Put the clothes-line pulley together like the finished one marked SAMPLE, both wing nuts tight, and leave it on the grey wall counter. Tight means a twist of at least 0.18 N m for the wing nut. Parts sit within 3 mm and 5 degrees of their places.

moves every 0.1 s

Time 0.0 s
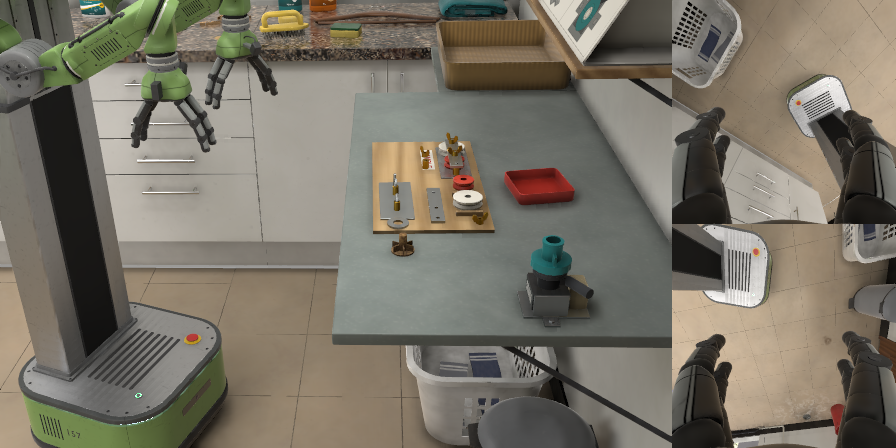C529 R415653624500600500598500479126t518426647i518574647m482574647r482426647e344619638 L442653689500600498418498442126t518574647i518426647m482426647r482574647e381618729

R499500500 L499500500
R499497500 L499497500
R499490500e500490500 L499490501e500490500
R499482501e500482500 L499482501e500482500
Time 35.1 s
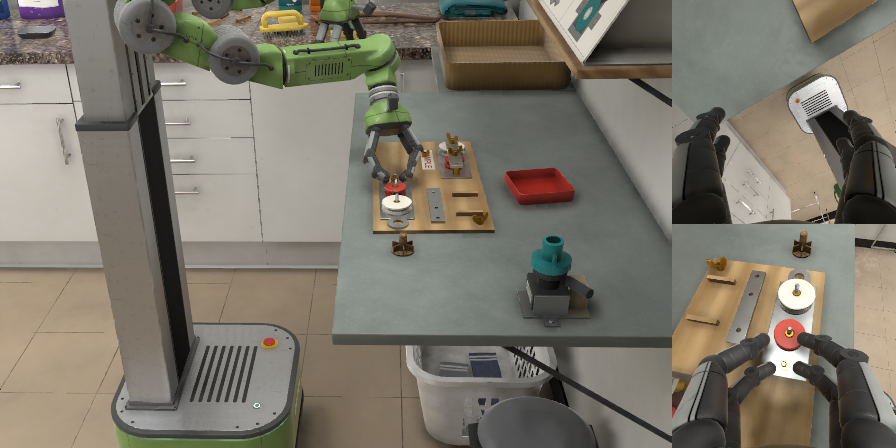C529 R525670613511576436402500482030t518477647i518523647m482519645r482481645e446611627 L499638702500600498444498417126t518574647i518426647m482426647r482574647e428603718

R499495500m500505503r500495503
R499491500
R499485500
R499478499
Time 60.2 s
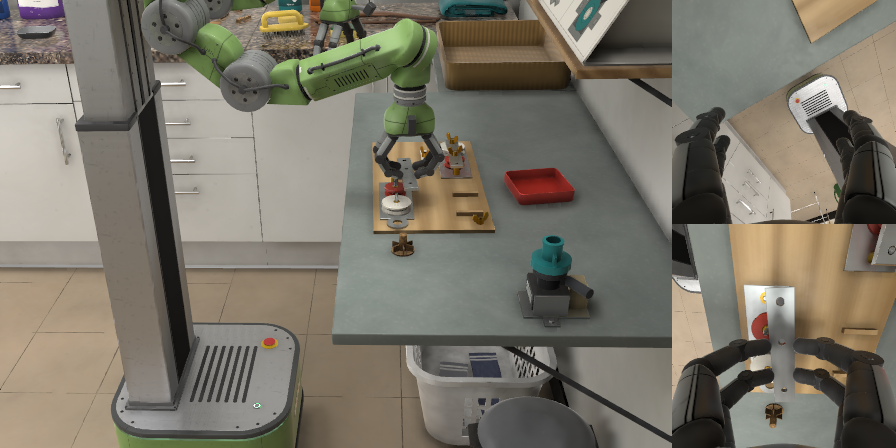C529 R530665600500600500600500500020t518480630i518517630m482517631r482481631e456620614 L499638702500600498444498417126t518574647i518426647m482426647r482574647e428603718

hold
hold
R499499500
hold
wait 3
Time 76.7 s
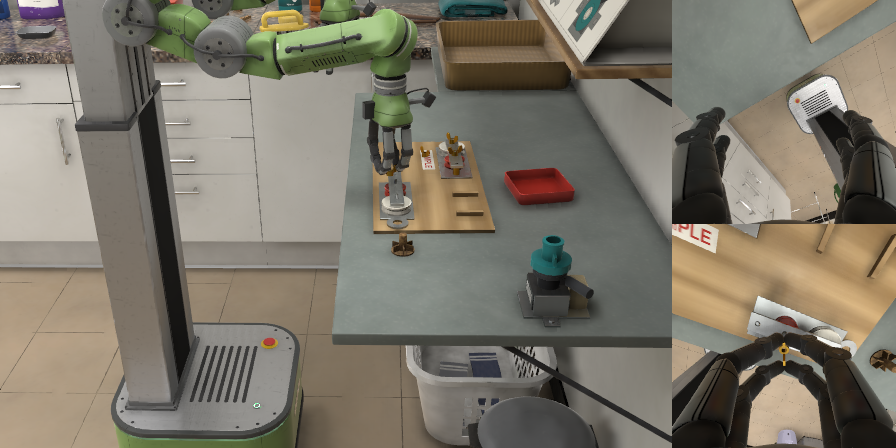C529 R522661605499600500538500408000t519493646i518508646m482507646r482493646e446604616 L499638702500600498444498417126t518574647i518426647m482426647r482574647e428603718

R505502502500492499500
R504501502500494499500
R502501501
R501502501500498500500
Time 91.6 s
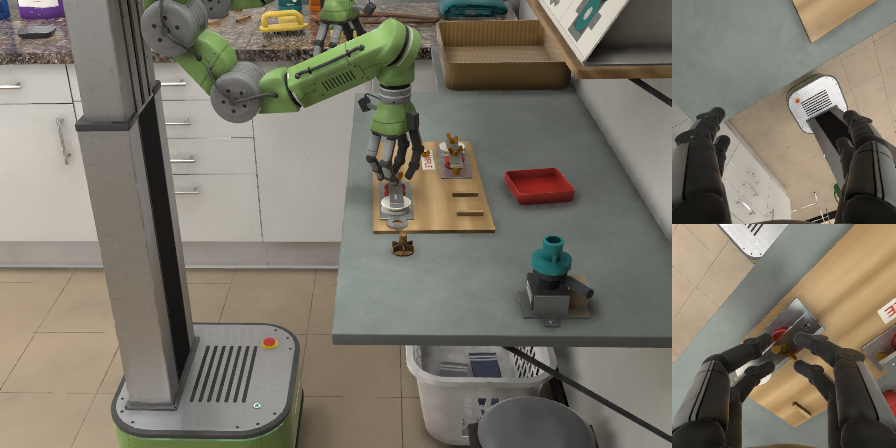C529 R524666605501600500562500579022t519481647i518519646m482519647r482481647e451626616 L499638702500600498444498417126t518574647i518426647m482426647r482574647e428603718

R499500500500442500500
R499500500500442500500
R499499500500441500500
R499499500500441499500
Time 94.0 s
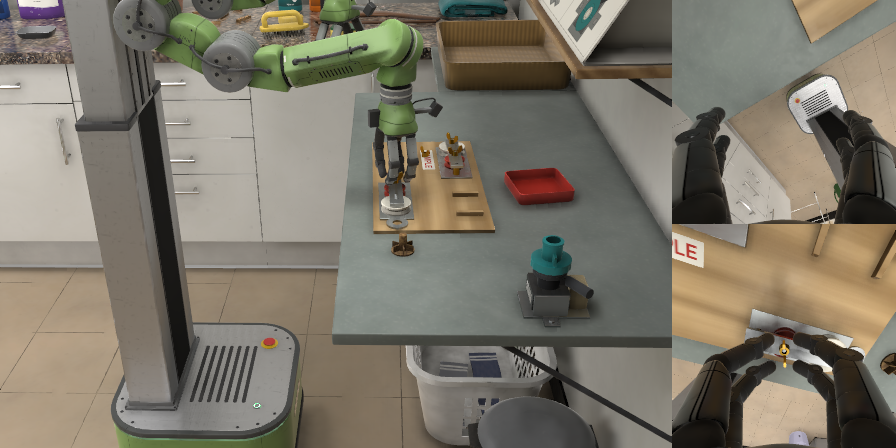C529 R524666605499600500528500404018t519483647i518517646m482517647r482483647e449611616 L499638702500600498444498417126t518574647i518426647m482426647r482574647e428603718

R500499500500504500500t500505500i500495500m500495500r500505500
R500499500500506500500t500505500i500495500m500495500r500505500e500495500 Le500501500
R499499500500511500500t500505500i500495500m500495500r500505500
R499499500500524500500t500505500i500495500m500495500r500505500
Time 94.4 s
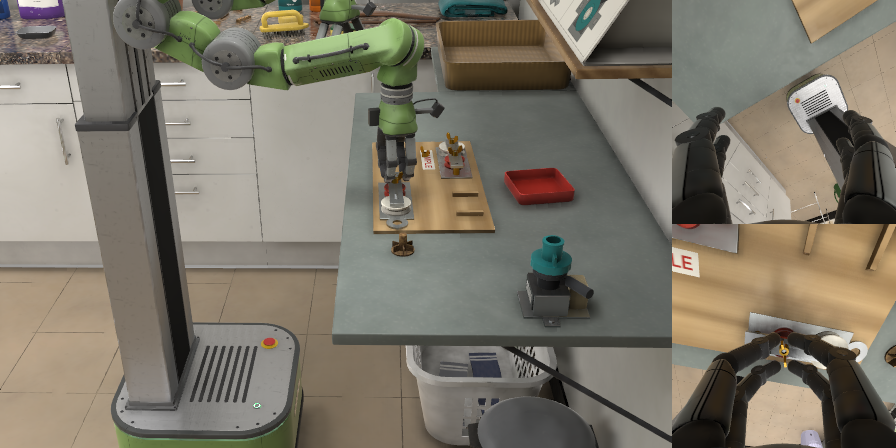C529 R524666605499600500517500402006t519490647i518511647m482511647r482489647e449610616 L499638702500600498444498417126t518574647i518426647m482426647r482574647e428603718

R499500500500538500500t500501500i500495500m500498500r500505500
R499500500500549500500i500495500m500500499r500505500
R499500500500556500500t500503499i500498499m500497499r500502499
R499500500500559500500t500507498i500495497m500491497r500505497
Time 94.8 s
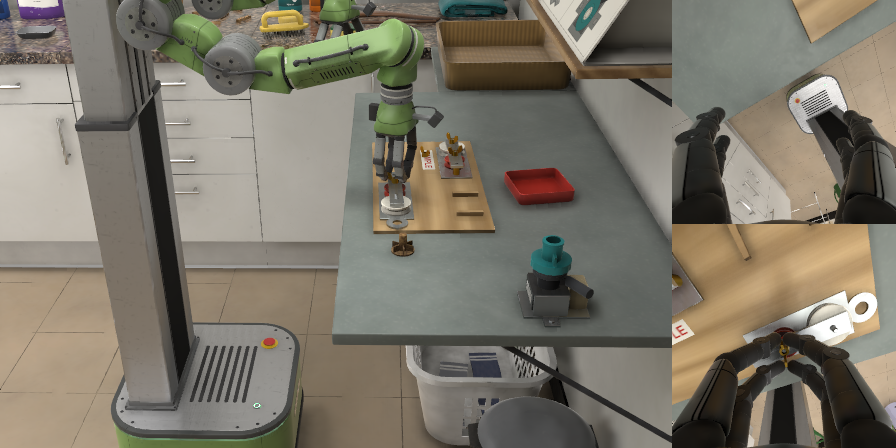C529 R524666605499600501450500414000t519490647i518506647m482511647r482494647e449613616 L499638702500600498444498417126t518574647i518426647m482426647r482574647e428603718

R499500500500559500500t500508497i500494496m500489496r500506496
R498500500500559500500i500493497
R499499500500559500500i500493497r500507497
R499499500500559500500m500492497
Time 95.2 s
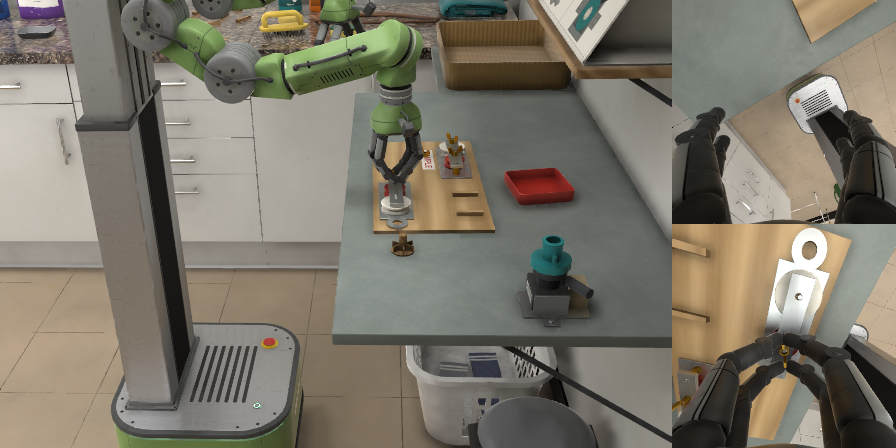C529 R524666605500600501401500486000t519493647i518507646m482509646r482494646e449617616 L499638702500600498444498417126t518574647i518426647m482426647r482574647e428603718

R499499501500559500500
R499499501500559500500
R499500501500559500500
R499500500500559500500
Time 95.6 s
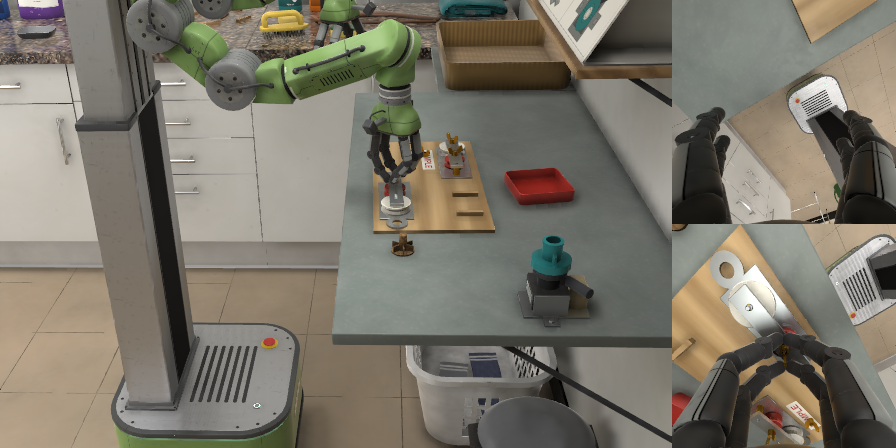C529 R524666605501600500427500569000t519493647i518507646m482509647r482494646e449621616 L499638702500600498444498417126t518574647i518426647m482426647r482574647e428603718

R499499500500559500500
R499499500501559500500
R500500500501559500500
R500500500500559500500
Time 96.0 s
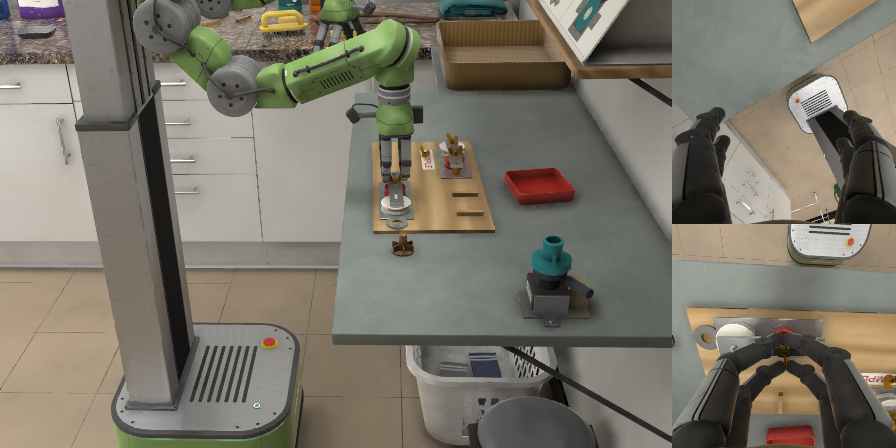C529 R524666605501600500508500600000t519493647i518507646m482509647r482494646e450624616 L499638702500600498444498417126t518574647i518426647m482426647r482574647e428603718

R499499500500559500500
R499500500500559500500
R499500500501558500500
R499499500501558500500
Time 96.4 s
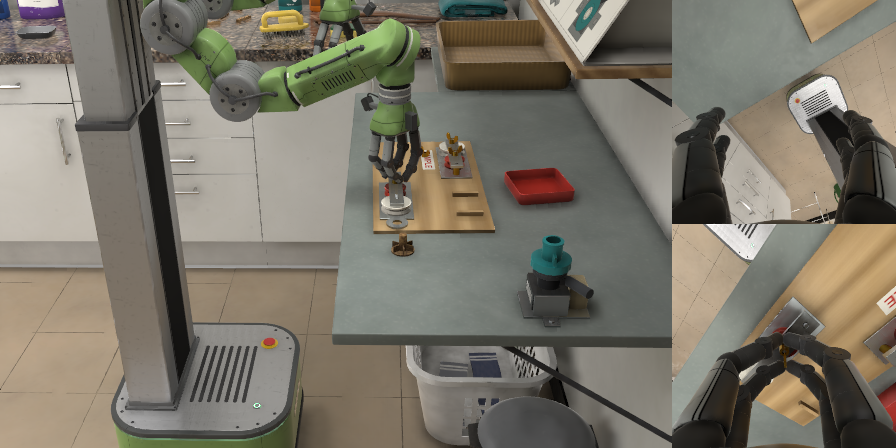C529 R524666605501600500583500556000t519493647i518506646m482509647r482494646e451626616 L499638702500600498444498417126t518574647i518426647m482426647r482574647e428603718

R499500500500559500500
R499500500500559500500
R499500500500559500500
R499500499500559500500
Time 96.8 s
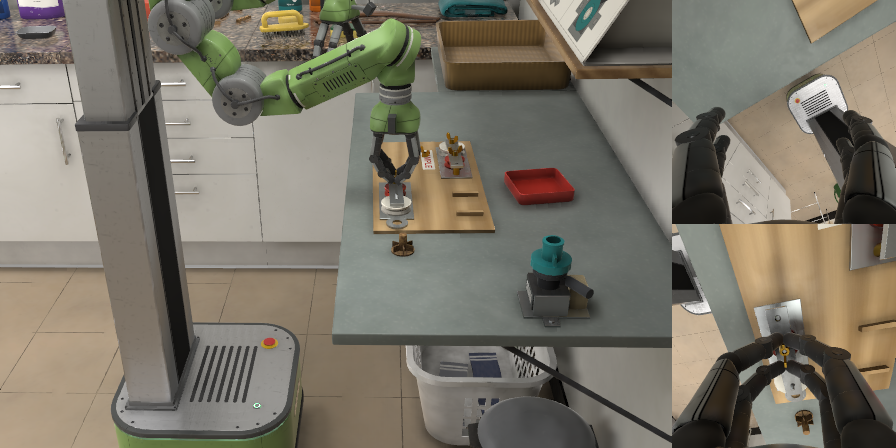C529 R524666605500600499595500470000t519493647i518507646m482509647r482494646e452628616 L499638702500600498444498417126t518574647i518426647m482426647r482574647e428603718

R499500499500559500500
R499500499500559500500
R499500499500555500500
R499499499500534500500
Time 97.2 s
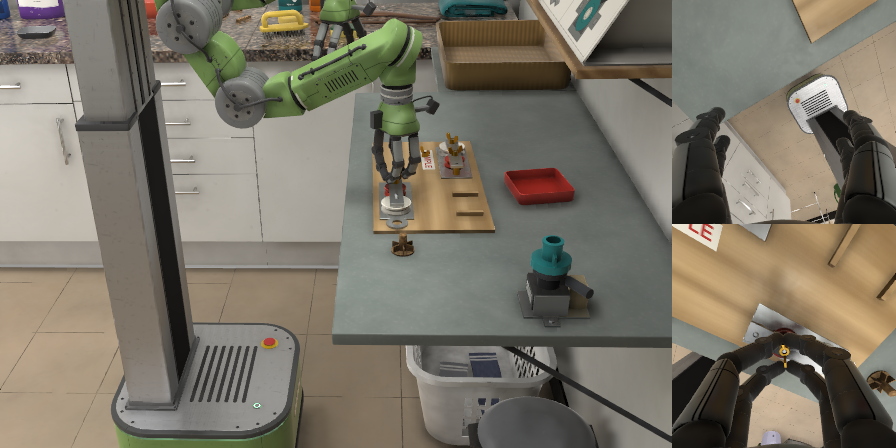C529 R524666605499600499538500408000t519493647i518506646m482509647r482494646e453629616 L499638702500600498444498417126t518574647i518426647m482426647r482574647e428603718

R498499499500512499500
hold
hold
hold
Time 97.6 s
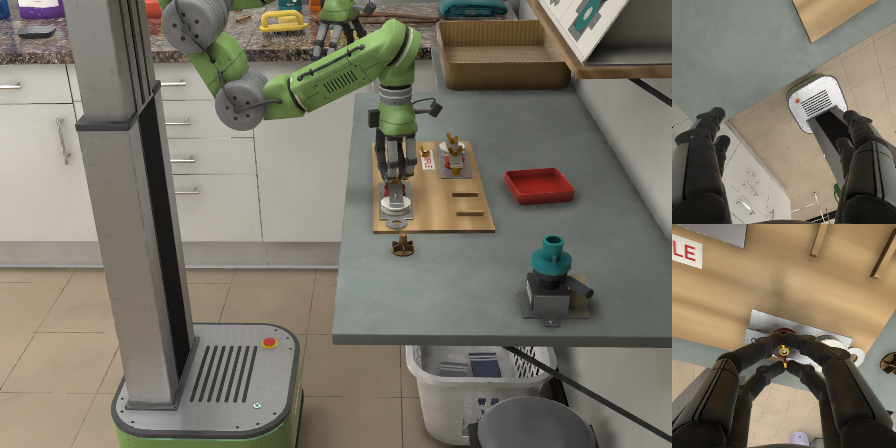C529 R524666605500600499528499404000t519493647i518506646m482509647r482494646e453630616 L499638702500600498444498417126t518574647i518426647m482426647r482574647e428603718

R499500500500498500500t499504498i500495498m500493497r500504498
R499500500500496500500t500501499i500498499m500498499r500502499
R499500500500495500500t500499500i500501500m500501500r500499500
R499500500500494500500t500499500i500501500m500502500
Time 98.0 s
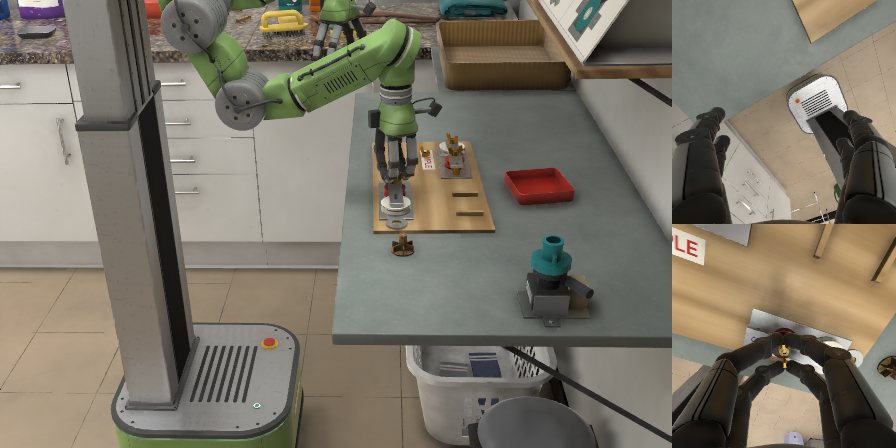C529 R524666605500600499533499405000t519492646i518508646m482509647r482493646e453630616 L499638702500600498444498417126t518574647i518426647m482426647r482574647e428603718

R499499500500491500500t500498500i500502500m500503500r500499500
R499499500500486500500t500497500i500502500m500503500r500498500
R499500500500474500500t500494500i500505500m500506500r500495500
R499500500500461500500t500491500i500511500m500508500r500490500
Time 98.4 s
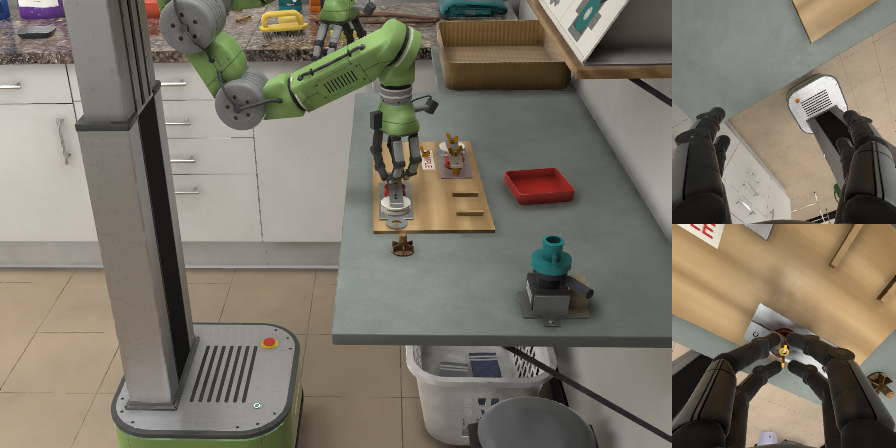C529 R524666605500600499555499417007t519488646i518511646m482513646r482489646e453630616 L499638702500600498444498417126t518574647i518426647m482426647r482574647e428603718

R499500500500451500500i500511500r500489500
R499499500500444500500
R499499500500441500500i500501500r500498500
R499499500500441500500r500501500
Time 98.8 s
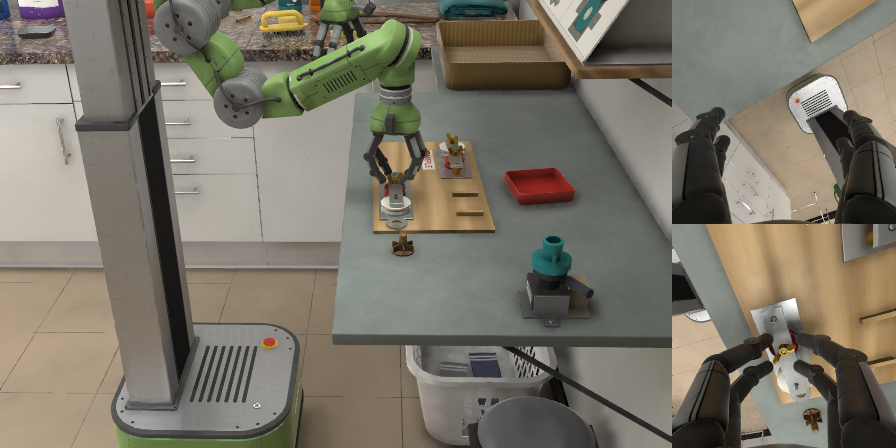C529 R524666605500600499599500483024t519481646i518521646m482519647r482479646e452629616 L499638702500600498444498417126t518574647i518426647m482426647r482574647e428603718

R499499500500441500500i500498500r500502500
R499499501500442500500
R499499501500442500500
R499500500500441500500
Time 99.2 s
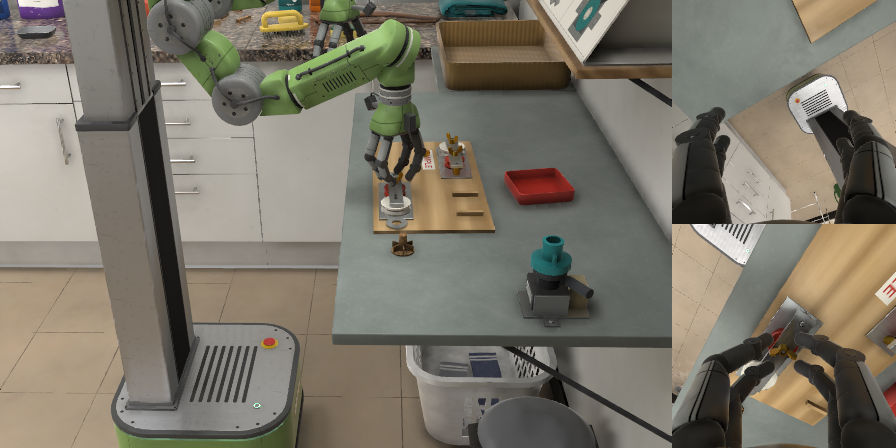C529 R524666605500600500575500566022t519481646i518519646m482519647r482481646e451627616 L499638702500600498444498417126t518574647i518426647m482426647r482574647e428603718

R499499500500441500500
R499499500500441500500
R499500500500441500500
R499499500500442499500
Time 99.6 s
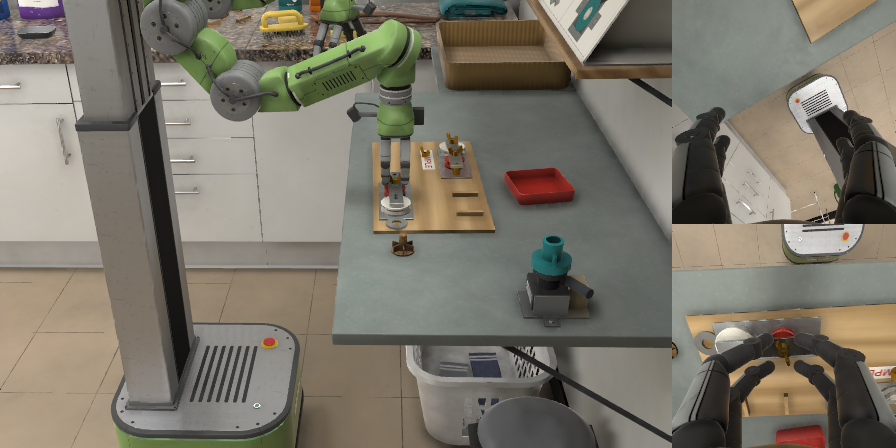C529 R524666605500600500495500600022t519481646i518519646m482519647r482481646e451625616 L499638702500600498444498417126t518574647i518426647m482426647r482574647e428603718

R499499500500441499500
R499499500499441500500
R499499500499441500500
R499499500500441500500
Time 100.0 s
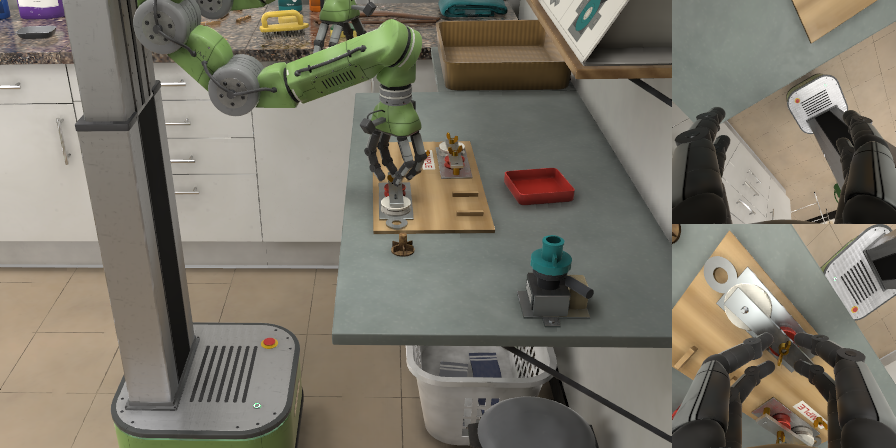C529 R524666605500600500419500558022t519481646i518519646m482519647r482481646e450622616 L499638702500600498444498417126t518574647i518426647m482426647r482574647e428603718

R499499500500441500500
R499500500500441500500
R499500501500441499500
R499499500500442499500
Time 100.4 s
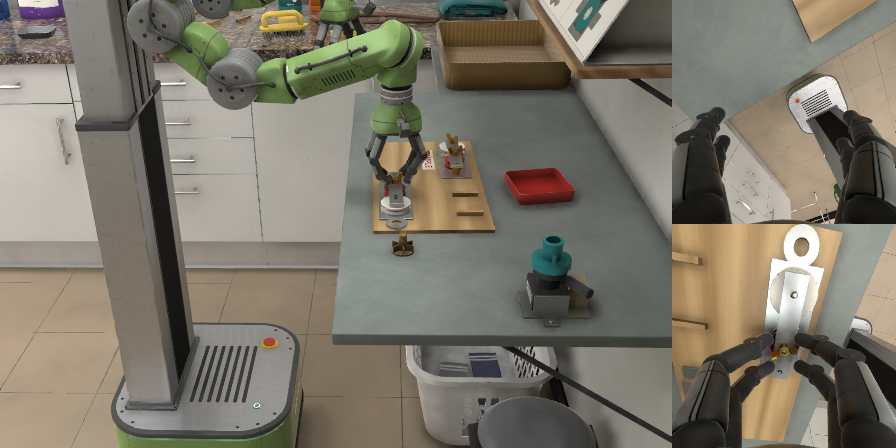C529 R524666605500600500404500473022t519481646i518519646m482519647r482481646e450619616 L499638702500600498444498417126t518574647i518426647m482426647r482574647e428603718

R499499500500442500500
R499499500500441500500
R499499501500441500500
R499499500500441500500
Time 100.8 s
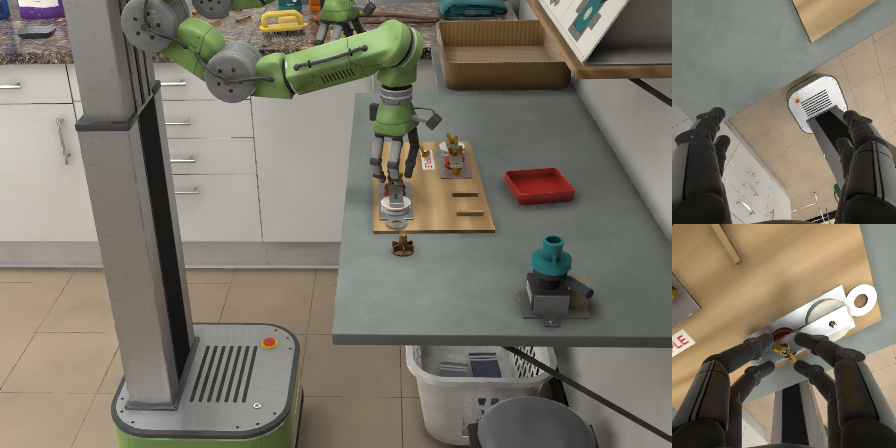C529 R524666605499600500461500408022t519481646i518519646m482519647r482481646e449616616 L499638702500600498444498417126t518574647i518426647m482426647r482574647e428603718

R499500500500441500500
R499499500500445500500
R499499500500466500500
hold
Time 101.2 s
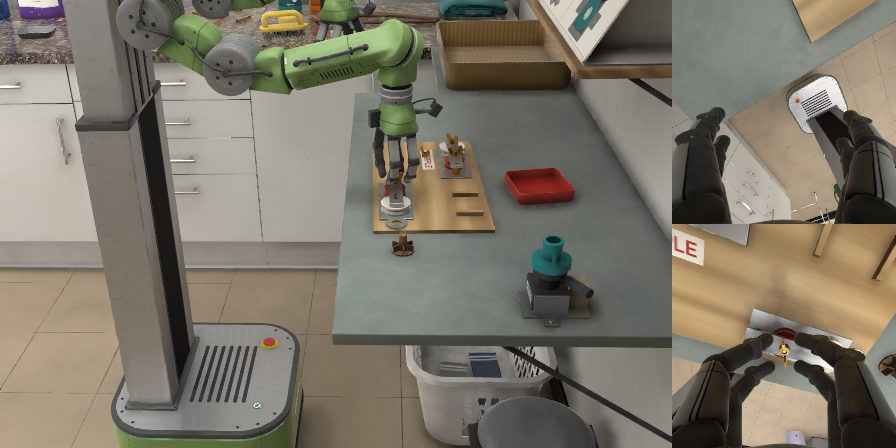C529 R524666605499600499533500406022t519481646i518519646m482519647r482481646e449613616 L499638702500600498444498417126t518574647i518426647m482426647r482574647e428603718

hold
R499499500500500499500
hold
hold
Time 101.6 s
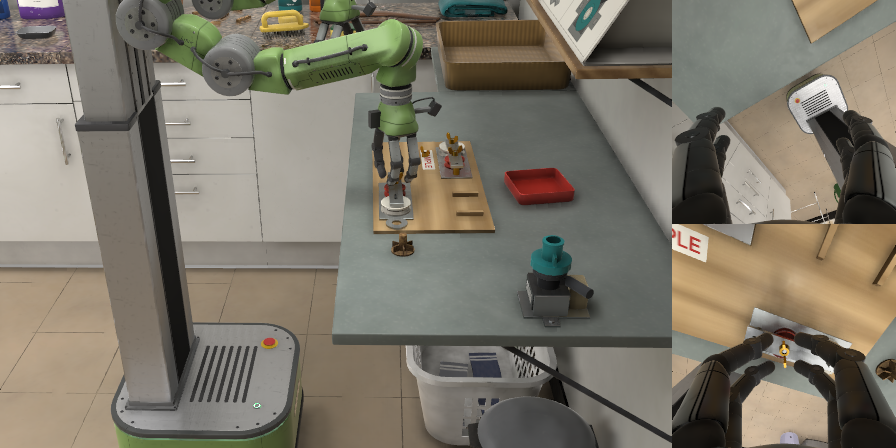C529 R524666605500600499535500406022t519481646i518519646m482519647r482481646e449613616 L499638702500600498444498417126t518574647i518426647m482426647r482574647e428603718

R499499500500502500500t500502500i500498500m500497500r500502500
R499499500500504500500t500505500i500496500m500495500r500505500
R499500499500504500500i500496500
R499500499500504500500t500505500i500496500m500495500r500505500
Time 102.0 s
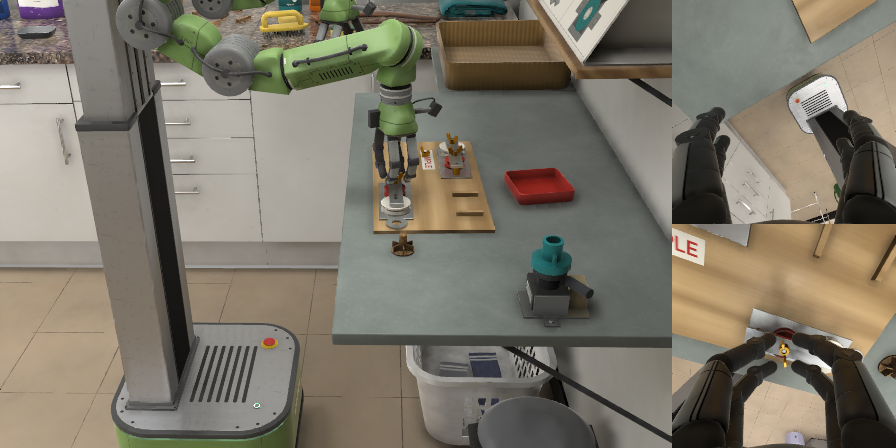C529 R524666605500600499531500405015t519485646i518516646m482515647r482484646e449613616 L499638702500600498444498417126t518574647i518426647m482426647r482574647e428603718

R500499500500506500500t500505500i500496500m500495500r500505500
R500499500500511500500t500505500i500496500m500495500r500505500
R499499500500527500500t500505500i500496500m500495500r500505500
R499499500500543500500t499500500i500496500m500495500r500505500
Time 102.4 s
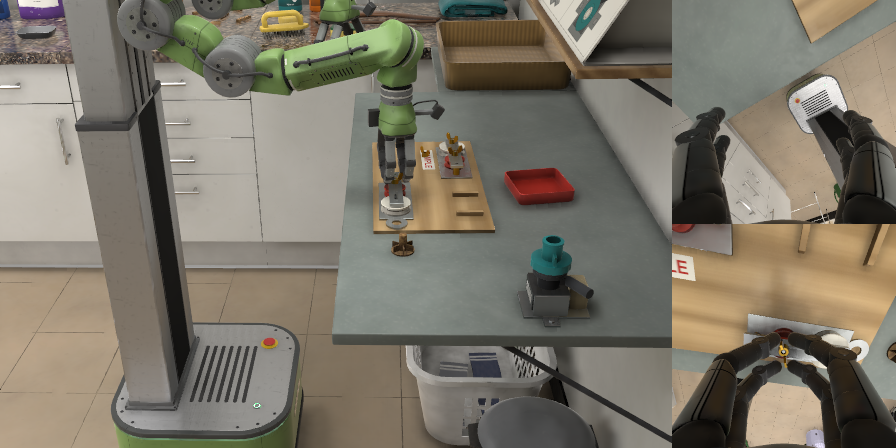C529 R524666605499600500508500400006t519490647i518512646m482511647r482490647e449614616 L499638702500600498444498417126t518574647i518426647m482426647r482574647e428603718

R499500500500553500500i500495500m500500499r500505500
R499500500500558500500i500495500m500501499r500505500
R499499500500559500500i500495500
R499499500500559500500t500503499i500498499m500495499r500502499
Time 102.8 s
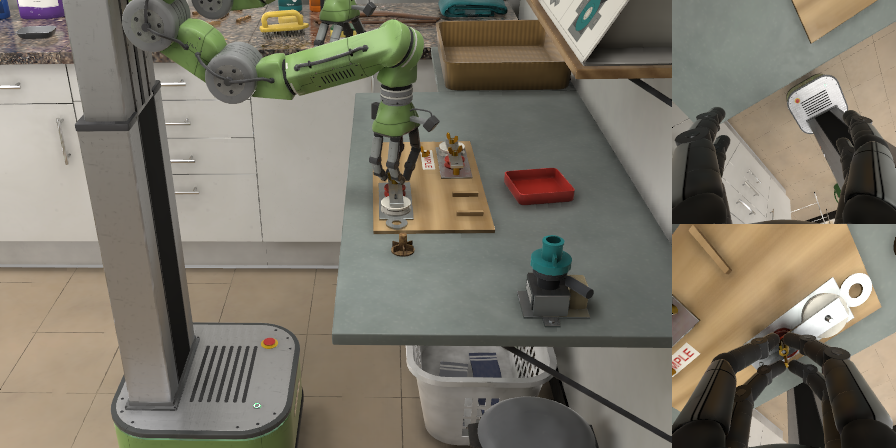C529 R524666605499600500431500428003t518488647i518506647m482512647r482495647e450617616 L499638702500600498444498417126t518574647i518426647m482426647r482574647e428603718

R499500501500559500500t501507497i500494497m500489496r500507496
R499500501500559500500t501507497i500495497m500488496
R499499500500559500500
R499499500500559500500r500507497
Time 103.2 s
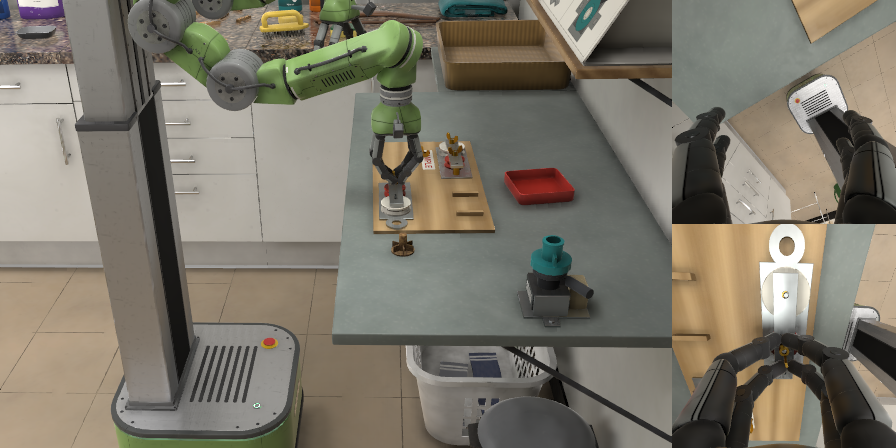C529 R524666605500600501400500509000t519490646i518505645m482510647r482496646e450621616 L499638702500600498444498417126t518574647i518426647m482426647r482574647e428603718

R499499500500559500500t499505498
R499499501500559500500
R499499501500559500500
R500499500500559500500
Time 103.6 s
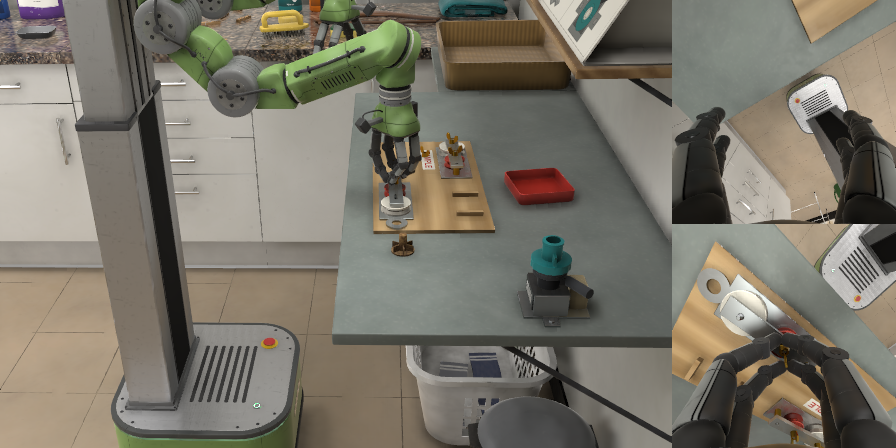C529 R524666605501600501445500584000t518490646i518505645m482510647r482496646e450624616 L499638702500600498444498417126t518574647i518426647m482426647r482574647e428603718

R500499500500559500500
R499499500500559500500
R499499500500559500500
R499499500500559500500
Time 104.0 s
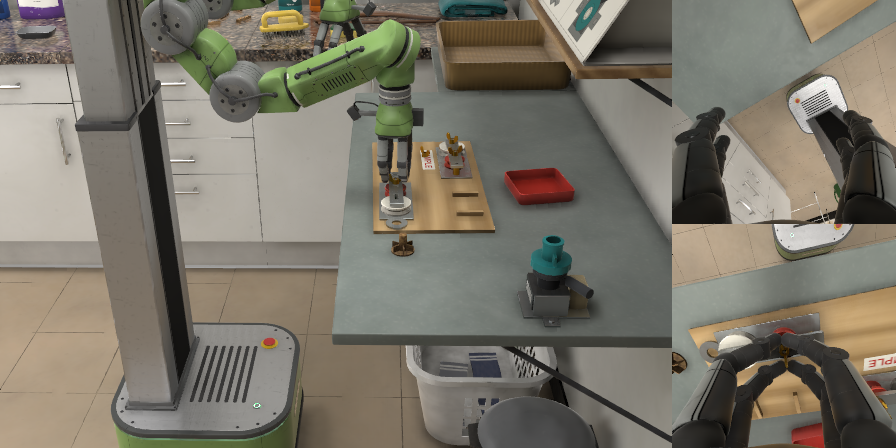C529 R524666605501600500531500595000t518491646i518505645m482510647r482496646e451626616 L499638702500600498444498417126t518574647i518426647m482426647r482574647e428603718

R499499500500558500500
R499500500500559500500
R499500500500559500500
R499499500501559500500
